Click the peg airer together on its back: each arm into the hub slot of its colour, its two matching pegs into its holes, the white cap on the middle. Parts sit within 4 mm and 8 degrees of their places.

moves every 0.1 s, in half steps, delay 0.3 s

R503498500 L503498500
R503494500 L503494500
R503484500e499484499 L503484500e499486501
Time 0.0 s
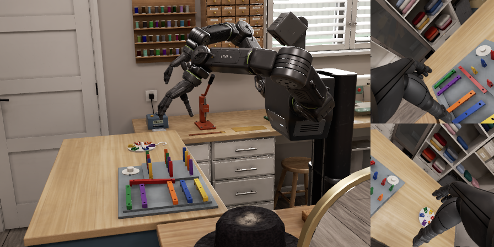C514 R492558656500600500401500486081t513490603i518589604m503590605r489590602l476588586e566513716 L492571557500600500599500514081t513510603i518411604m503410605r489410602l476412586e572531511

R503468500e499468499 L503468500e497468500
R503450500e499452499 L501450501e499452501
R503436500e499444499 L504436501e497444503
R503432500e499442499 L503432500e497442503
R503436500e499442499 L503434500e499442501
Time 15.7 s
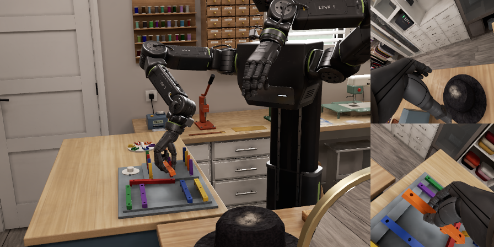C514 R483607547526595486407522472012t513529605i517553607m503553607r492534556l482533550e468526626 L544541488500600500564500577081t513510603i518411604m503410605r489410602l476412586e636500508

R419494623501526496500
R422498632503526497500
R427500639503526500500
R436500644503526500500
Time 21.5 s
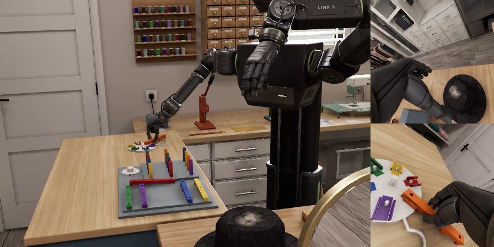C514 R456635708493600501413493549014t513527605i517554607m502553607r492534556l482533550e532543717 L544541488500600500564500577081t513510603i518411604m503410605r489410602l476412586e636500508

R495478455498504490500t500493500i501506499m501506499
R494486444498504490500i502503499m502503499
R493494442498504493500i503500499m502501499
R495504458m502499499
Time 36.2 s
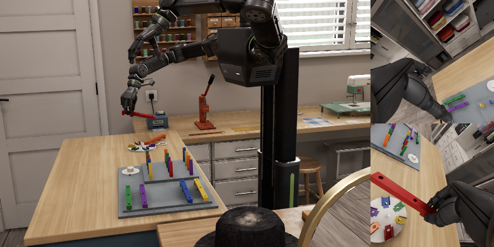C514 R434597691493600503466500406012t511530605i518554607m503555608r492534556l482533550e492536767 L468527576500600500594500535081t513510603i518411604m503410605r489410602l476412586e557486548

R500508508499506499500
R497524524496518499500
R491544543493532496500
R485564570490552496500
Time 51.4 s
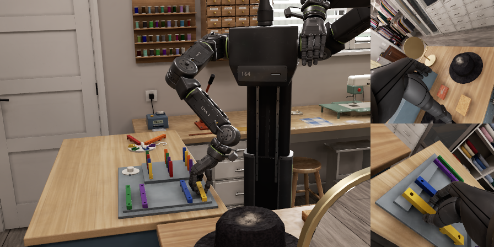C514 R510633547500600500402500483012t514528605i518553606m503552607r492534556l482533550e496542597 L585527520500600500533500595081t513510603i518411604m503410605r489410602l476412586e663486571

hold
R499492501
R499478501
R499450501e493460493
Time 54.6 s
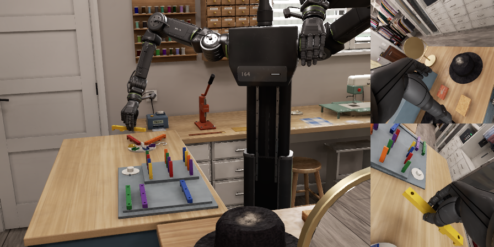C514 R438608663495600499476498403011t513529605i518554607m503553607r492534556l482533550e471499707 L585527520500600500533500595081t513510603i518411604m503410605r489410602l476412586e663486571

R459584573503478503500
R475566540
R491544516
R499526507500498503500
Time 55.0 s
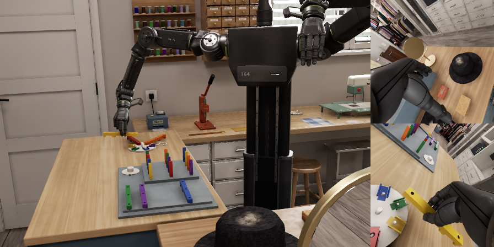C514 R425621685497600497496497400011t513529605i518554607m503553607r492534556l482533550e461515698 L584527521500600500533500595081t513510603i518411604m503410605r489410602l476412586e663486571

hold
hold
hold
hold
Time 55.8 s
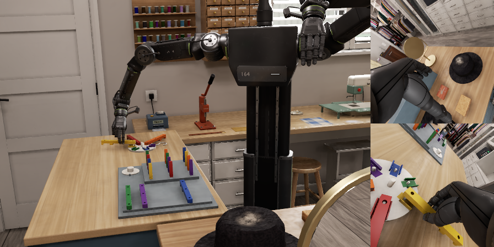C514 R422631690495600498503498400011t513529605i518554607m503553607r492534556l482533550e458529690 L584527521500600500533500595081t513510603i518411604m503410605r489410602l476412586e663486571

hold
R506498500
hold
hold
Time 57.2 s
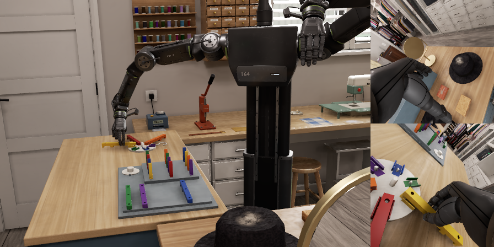C514 R422634690499600495505495400011t513529605i518554607m503553607r492534556l482533550e457535687 L584527521500600500533500595081t513510603i518411604m503410605r489410602l476412586e663486571

hold
hold
Rt499501500i500497500m500496499
R501500501t500501500i500499500m500499500
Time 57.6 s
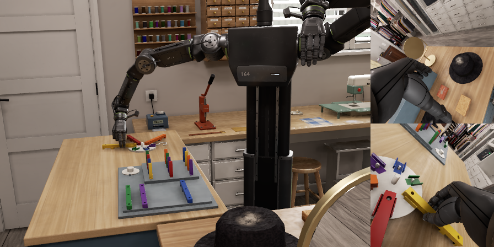C514 R422635690499600495505495400011t513529605i518554607m503553607r492534556l482533550e458538687 L584527521500600500533500595081t513510603i518411604m503410605r489410602l476412586e663486571

R501498501t500499500i500501500m500501500e503496508
R503494503i500502500m500502500
R507484504501502501500t500499499i499503499m500503499
R513474504503506500500t500498499i499503499m500503499
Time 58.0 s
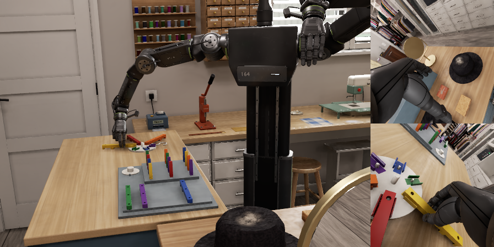C514 R422635690499600495505495400014t514527606i518554607m503553608r492534556l482533550e458538687 L584527521500600500533500595081t513510603i518411604m503410605r489410602l476412586e663486571

R530472511506508500500t500492499i500506499m500507499
R549474517507510498500t499492500i502504499m501505499
R561484522507508498500m502502499
R562492521504508498500i502500499
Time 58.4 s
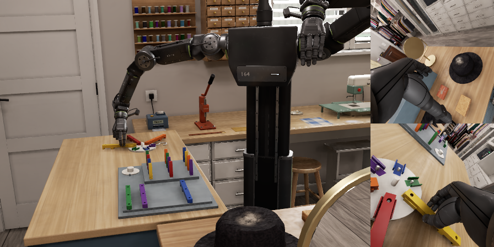C514 R423633691499600496503497400018t514526605i517557606m503556607r492534556l482533550e458535689 L584527521500600500533500595081t513510603i518411604m503410605r489410602l476412586e663486571

R545504516i501499500
R526514510501502499500
R510522507
R504524504t500501500
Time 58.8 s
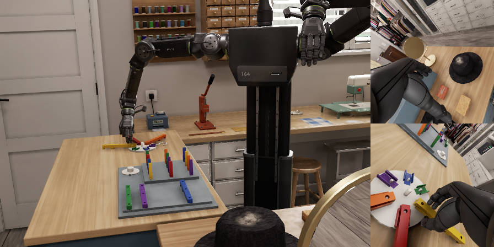C514 R432631694499600500498500400028t513519605i520560605m505560606r492534556l482533550e458525692 L585527521500600500533500595081t513510603i518411604m503410605r489410602l476412586e663486571

R503526505
R503530505
hold
R502526507
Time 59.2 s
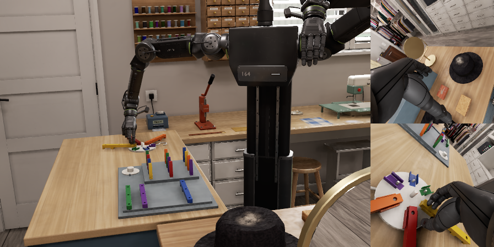C514 R434632694500600499498499400027t513519605i520559605m505559605r492534556l482533550e458526692 L585527520500600500533500595081t513510603i518411604m503410605r489410602l476412586e663486571

R500518506
R502510504i501501501
Rm501501501
R502508504
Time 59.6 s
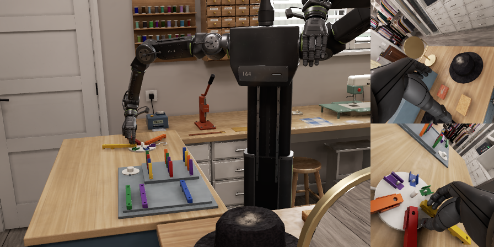C514 R434633694500600498497498400026t513520605i519559605m505559605r492534556l482533550e458528691 L586528520500600500532500595081t513510603i518411604m503410605r489410602l476412586e663486571

Ri501500501
Ri501500501m500501501
R503510503
hold
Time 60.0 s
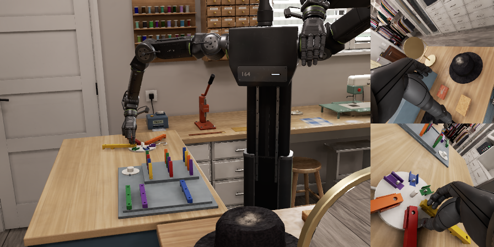C514 R434633694500600499498499400027t513520605i520560605m506559605r492534556l482533550e458527692 L585527520500600500533500595081t513510603i518411604m503410605r489410602l476412586e663486571

R503506503t500498500i501501501m500502501
R503498503
R506476500504502498500i501502501m500503501
R507442493507504498500
R516410474510510498500i500500499m500501500
R528388447514518496500m500499499e532354524
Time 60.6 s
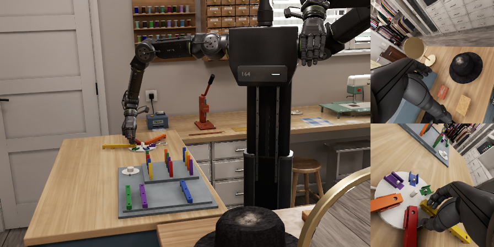C514 R434632694500600500498500400029t513519605i520560606m506560606r492534556l482533550e458526692 L585527520500600500533500595081t513510603i518411604m503410605r489410602l476412586e663486571

R546390415514528491500i499500499
R560406385509534484500
R570434362505538480500
R575462347503540479500
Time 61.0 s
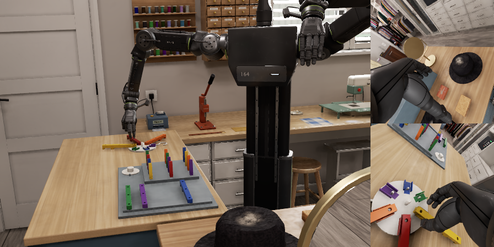C514 R435622691502600504493505400031t513518605i521560606m506562606r492534556l482533550e461511696 L584527521500600500533500595081t513510603i518411604m503410605r489410602l476412586e663486571

R575484344505540480500
R575494347506540484500
R578498350511538485500e511562566
R584498347514538488500e502604572
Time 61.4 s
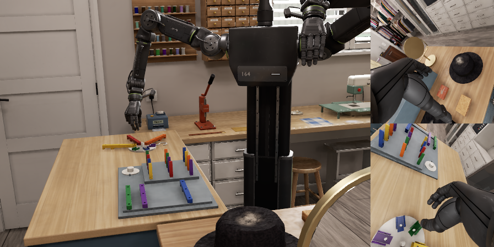C514 R445610672511599508474511404030t513518605i520561605m505561605r492534556l482533550e466494695 L585527520500600500532500595081t513510603i518411604m503410605r489410602l476412586e663486571

R585496340515538492500e479626529
R579494331515540498500
R573494326513540504500
R571496325513540506500
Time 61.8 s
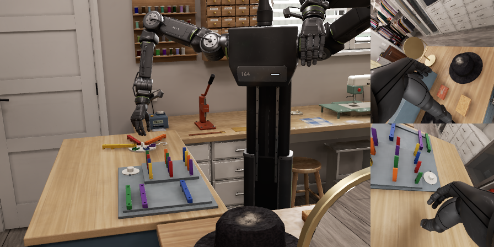C514 R457609647522597510455519413030t513518605i520561605m505561605r492534556l482533550e468501703 L584527521500600500533500595081t513510603i518411604m503410605r489410602l476412586e663486571

R573496329512540508500
R575496333509542511500
R573496337508542512500e479590301
R575496339505542515500e501578292
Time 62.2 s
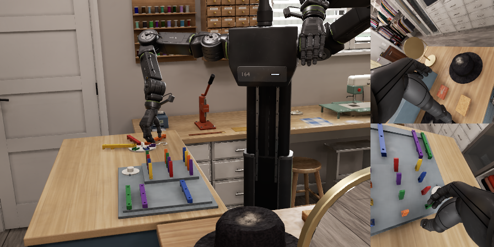C514 R470609616526596513436527428030t513518605i520561605m506561605r492534556l482533550e456525688 L584527520500600500533500595081t513510603i518411604m503410605r489410602l476412586e663486571

R573498340502540515500e522546284
R571498340498538517500e541510284
R568504343494536516500e559480290
R564516348490536518500e581470299
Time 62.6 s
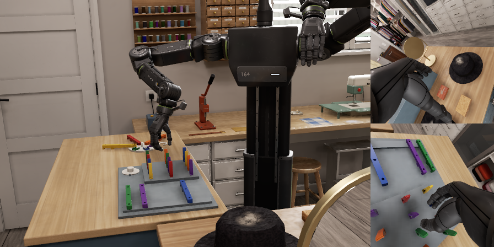C514 R479609593524596513422527444030t513518605i520561605m506561605r492534556l482533550e453536664 L584527521500600500532500595081t513510603i518411604m503410605r489410602l476412586e663486571

R562532356490536520500e604472309
R558556372490536526500e628490325
R552570391492534530500e645504345
R540576420493526526500e634514381
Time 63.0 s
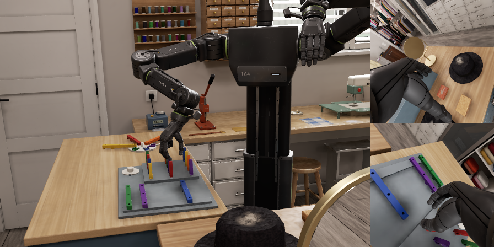C514 R490610567518598508410519461031t513518605i520561605m506561605r492534556l482533550e461536631 L585527520500600500532500595081t513510603i518411604m503410605r489410602l476412586e663486571

R527570449494518519500e605526422
R514552475e563526460
R505532494
R501516501
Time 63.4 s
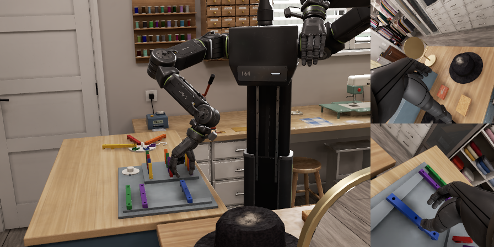C514 R497620548504600502402504479031t513518605i520561605m506561605r492534556l482533550e481535605 L585527520500600500532500595081t513510603i518411604m503410605r489410602l476412586e664486571

hold
hold
hold
hold
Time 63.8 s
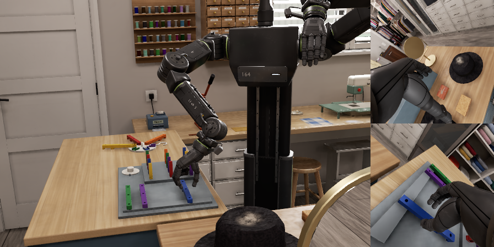C514 R499627544500600500401500483031t513518605i520561605m506561605r492534556l482533550e489538600 L585527520500600500533500595081t513510603i518411604m503410605r489410602l476412586e664486571

hold
hold
R497500503
R496500504
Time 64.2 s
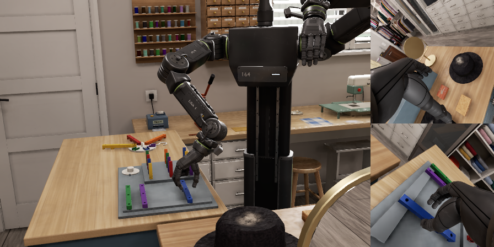C514 R499627544500600500402500483031t513518605i520561605m506561605r492534556l482533550e489538600 L585527520500600500533500595081t513510603i518411604m503410605r489410602l476412586e663486571

R496500504
hold
hold
hold
R499508504
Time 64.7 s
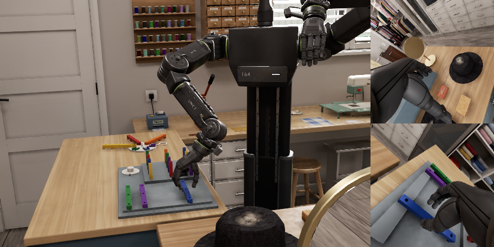C514 R498627544500600500402500483031t513518605i520561605m506561605r492534556l482533550e489538600 L585527520500600500533500595081t513510603i518411604m503410605r489410602l476412586e663486571

R499518504
R499526504
R499526501
R499522501
R499516501
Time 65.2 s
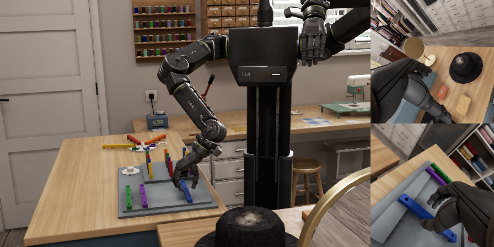C514 R498629544500600500402500483031t513518605i520561605m506561605r492534556l482533550e489539600 L585527520500600500533500595081t513510603i518411604m503410605r489410602l476412586e663486571

R500510503
hold
hold
hold
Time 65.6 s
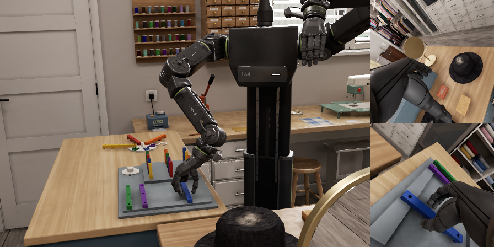C514 R498633544500600500402500483031t513518605i520561605m506561605r492534556l482533550e490542600 L585527520500600500533500595081t513510603i518411604m503410605r489410602l476412586e663486571

Rt501508500i498495500m498494500
Rt501511500i499496501m497495501
Rt501511500i499496501
Ri500496500m499495500
Ri500496500m500494499
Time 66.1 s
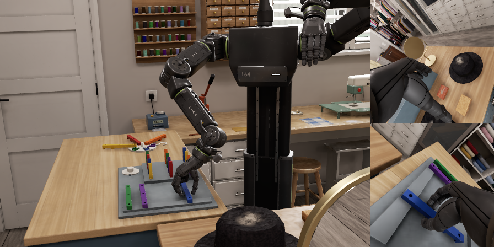C514 R498633544500600500402500483021t514524605i518558606m504557606r492534556l482533550e490543600 L585527520500600500533500595081t513510603i518411604m503410605r489410602l476412586e663486571

Rt500503499i500496500m501494499
Rt500505499i500496500m501494500
Rt499507498i500496500
Rt499508498i499496500m500494499
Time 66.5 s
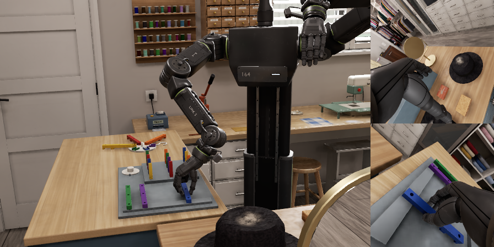C514 R498633544500600500402500483013t514528605i519554606m503553606r492534556l482533550e490543600 L585527520500600500533500595081t513510603i518411604m503410605r489410602l476412586e663486571

Rt498509497i499495499m500493498
Rt498510497i499494499
Rt498511497
hold
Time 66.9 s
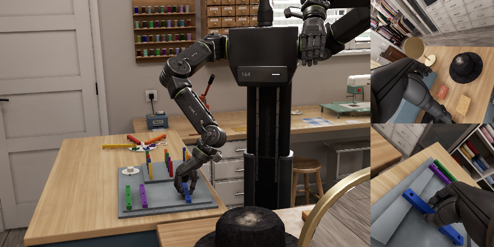C514 R498633544500600500402500483012t514528605i518553607m503552607r492534556l482533550e490543600 L585527520500600500533500595081t513510603i518411604m503410605r489410602l476412586e663486571

hold
R499490504
R499474504
R500446503
R500418503e483434498
R501400501e488410492
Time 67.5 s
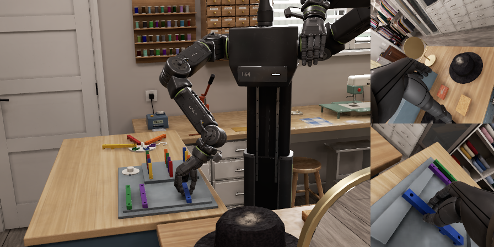C514 R498633544500600500402500483012t513528605i518553607m503552607r492534556l482533550e490542600 L585527520500600500533500595081t513510603i518411604m503410605r489410602l476412586e663486571

R500396503e495396490
R500414503e497416495
R500434503
R499462504
